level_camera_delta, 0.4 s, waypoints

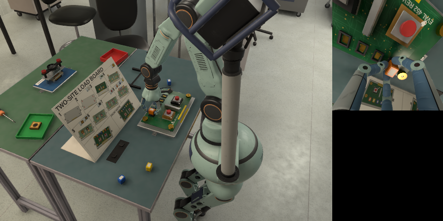R -62 929 995, 0 100 0, -38 0 -93, 16, tips 0 -6 145, 20 8 145, -19 8 144. Base. Camera 987, 0 68 73, 100 -1 0

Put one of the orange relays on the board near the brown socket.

R500510499500500500485t500504498i486500495m511499497 B500500500
